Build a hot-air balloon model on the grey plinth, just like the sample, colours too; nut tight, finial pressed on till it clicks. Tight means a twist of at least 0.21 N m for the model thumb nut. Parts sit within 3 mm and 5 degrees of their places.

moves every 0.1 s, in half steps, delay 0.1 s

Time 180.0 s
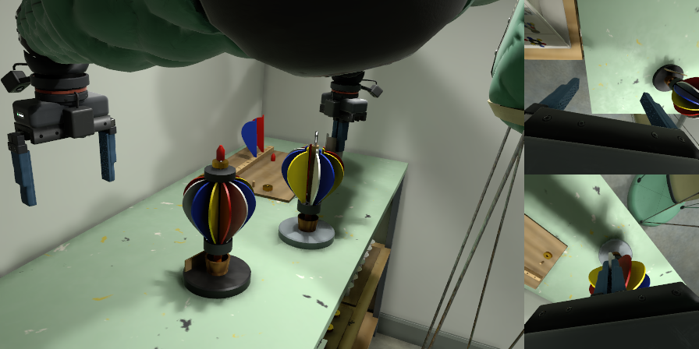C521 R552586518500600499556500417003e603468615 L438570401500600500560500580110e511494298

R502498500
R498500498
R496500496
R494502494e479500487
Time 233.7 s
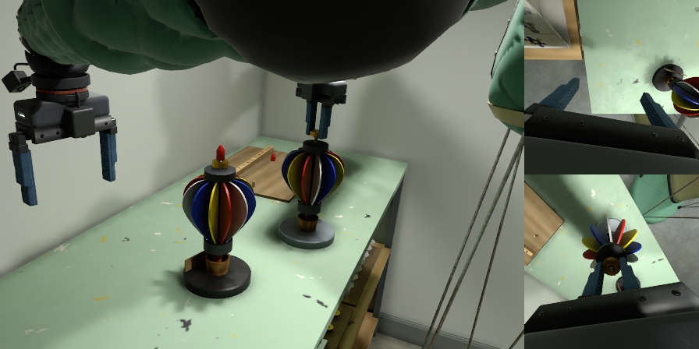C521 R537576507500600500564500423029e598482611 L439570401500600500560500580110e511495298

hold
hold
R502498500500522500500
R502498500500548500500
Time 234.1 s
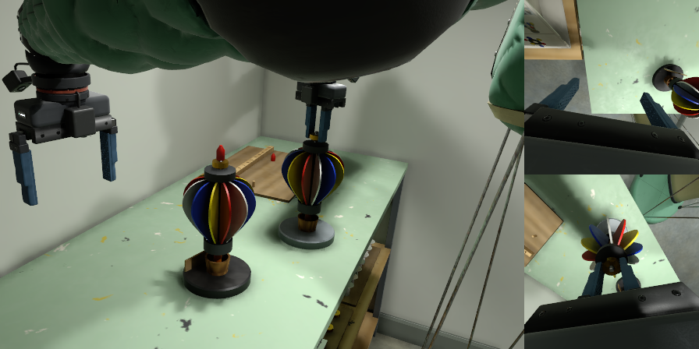C521 R537577507500600500564500423029e598483611 L439570401500600500560500580110e511495298

R502498500500578502500
R502498500500600502500e508536500
R502498502500612500500
R502498500500614500500
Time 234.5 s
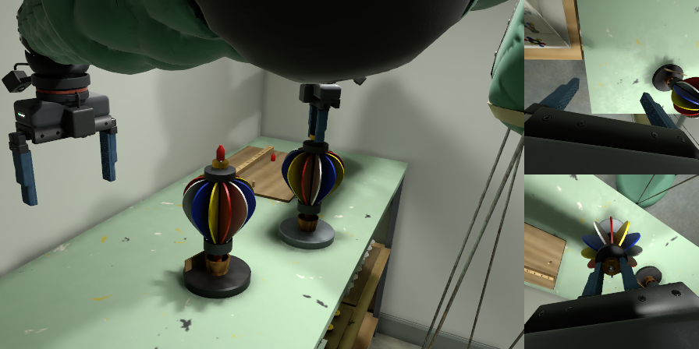C521 R537577507500600500510500400029e601490612 L439570401501600500560500580110e511495298

R502498500500612500500
R504498500500614500500
R504498500500612500500e508538496
R504498500500612500500
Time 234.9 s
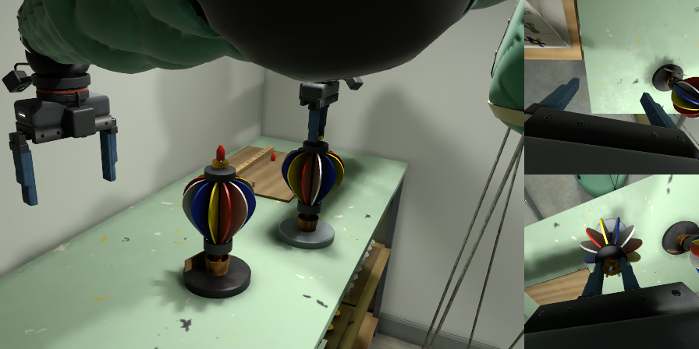C521 R537577507500600500443500418029e603498612 L439570401500600500560500580110e511495298

R504498500500610500500
R504498500500614500500
R504498500500612500500
R504498500500610500500
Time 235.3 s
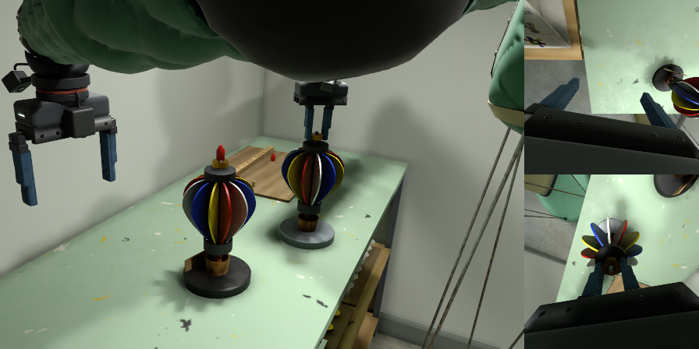C521 R537577507500600500400500495029e608509611 L439570401501600500560500580110e511495298

R504498500500614500500e507546488
R504498500500612500500
R504498500500614500500
R502498498500612500500
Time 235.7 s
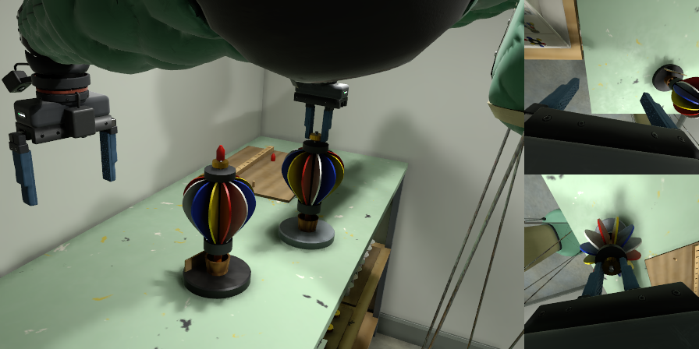C521 R537577507500600500421500561029e610516610 L439570401500600500560500580110e511495298

R502498498500610500500
R502498498500612500500e511550481
R502498498500614502500
R502498498500612502500
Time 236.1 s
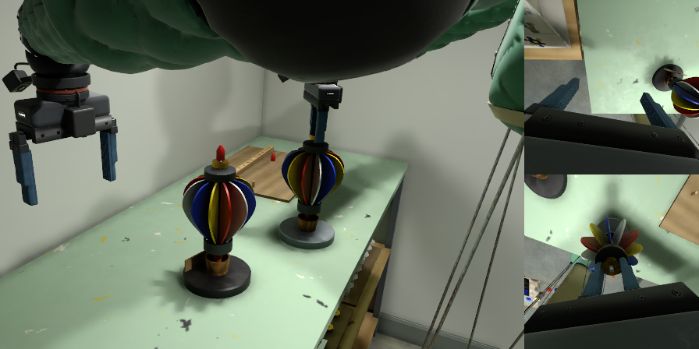C521 R537577507501600500489500599029e614526607 L439570401500600500560500580110e511495298

R502498500500612502500e513554475
R502498500500610502500
R502498500500612502500
R502498500500608502500e510550471
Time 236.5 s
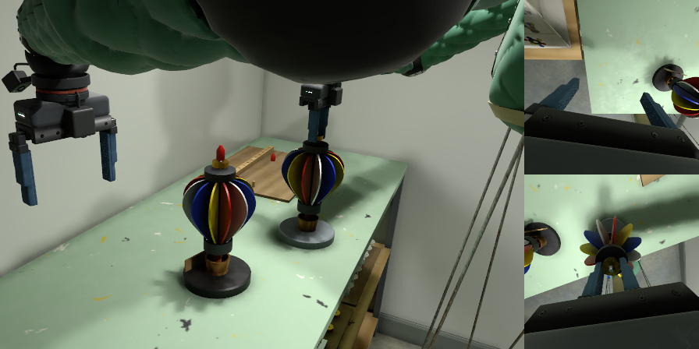C521 R537577507501600500564499577029e618537603 L439570401500600500560500580110e511495298

R502498500500590500500e495512490
R502498500498568500515e490494501
R502498500500536502511
R502498500500514502500
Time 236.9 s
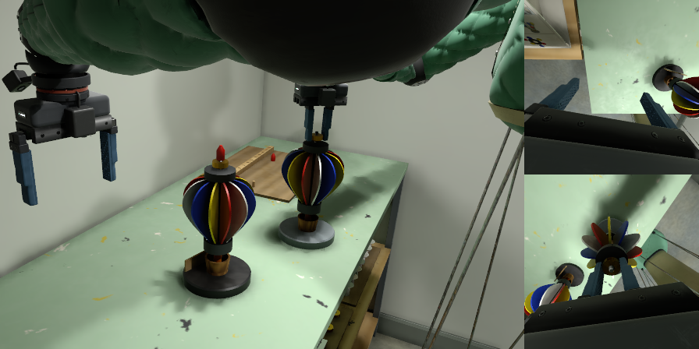C521 R537577507501600500597499523029e619542600 L439570401500600500560500580110e511495298

hold
hold
hold
R504498500500496500500
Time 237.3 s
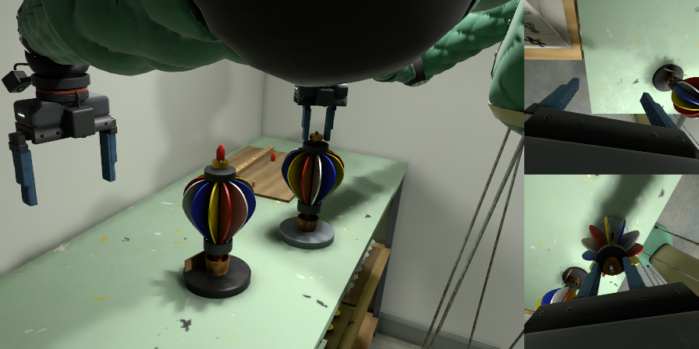C521 R537577507500600500599500517040e620543600 L439570401500600500560500580110e511495298

R504496500500476500500
R504496500500452500500
R502496502500424500500
R502496502500402500500e475446519
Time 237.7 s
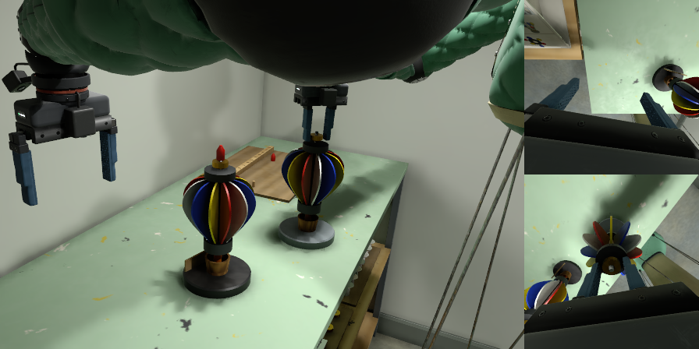C521 R537577507500600500588500547040e618538602 L439570401500600500560500580110e511495298

R504496502500390500500
R504496500500390500500
R504496500500388500500e473446515
R504494502500388500500
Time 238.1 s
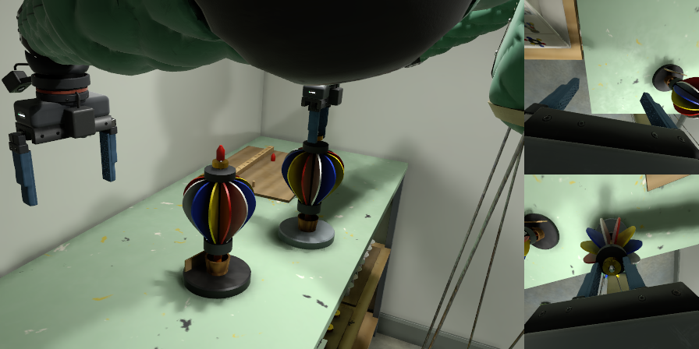C521 R537577507500600500538500593040e615530606 L439570401501600500560500580110e511495298

R504496502500388500500
R502496502500388498500
R502496502500388498500e472448507
R502496502500390500500
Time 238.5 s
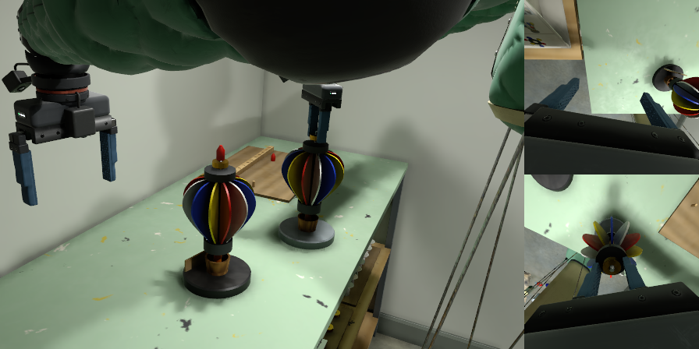C521 R537577507500600501459500591040e611519609 L439570401500600500560500580110e511495298

R504498500498390500500
R502498500498388500500
R502496502500388500500e476452503
R502496500500386500500
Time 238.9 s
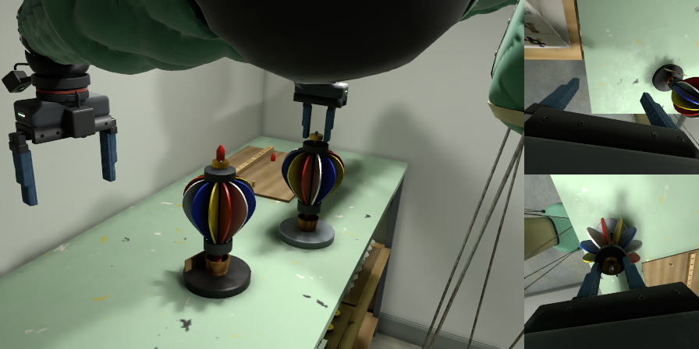C521 R537577507500600500406500535040e608509611 L439570401500600500560500580110e511495298

R502496500500386500500
R502498500500388500500
R502496500500390500500e478456499
R504496500500390500500
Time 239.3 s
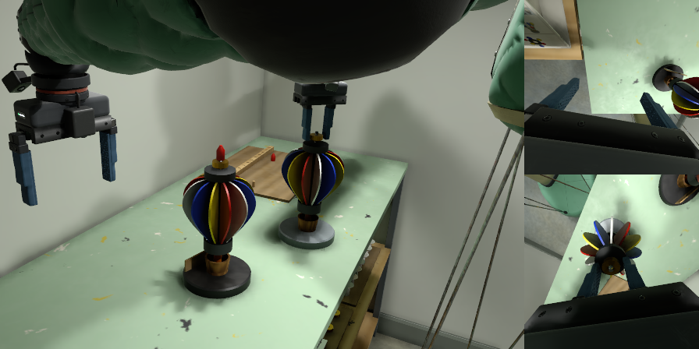C521 R537577507500600500410500456040e604500612 L439570401501600500560500580110e511495298

R504496500500388500500
R504498500498390500500e480460495
R502498500498390500500
R502498500500388500500
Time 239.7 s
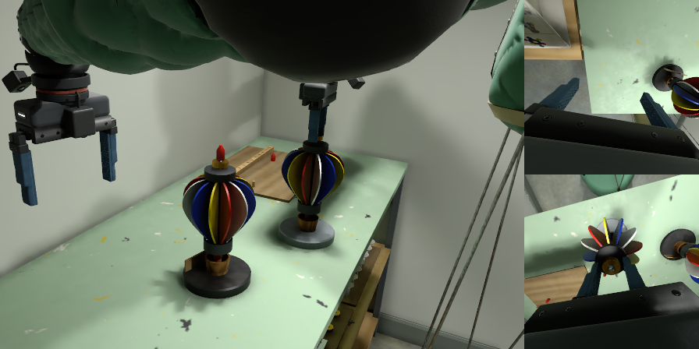C521 R537577507500600500470500405040e600490612 L439570401501600500560500580110e511495298

R504498500500388502500
R502496500500392502500
R504496500500412500500
R504496500500434500460
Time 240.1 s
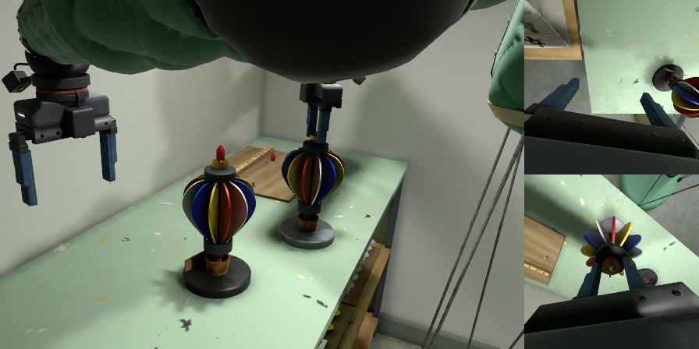C521 R537577507500600500546500411040e598483611 L439570401501600500560500580110e511495298

R504498500500464500500
hold
hold
hold
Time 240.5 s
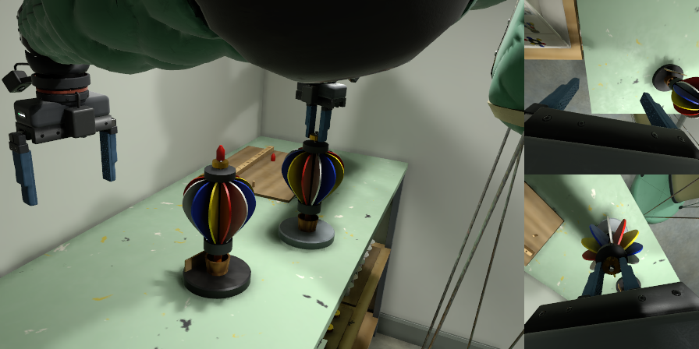C521 R537577507500600500564500423029e596480610 L439570401500600500560500580110e511495298

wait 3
R502498502
hold
R502498502500500500500
hold
hold
R502498502500522500500e496504498
R502498502500548500500
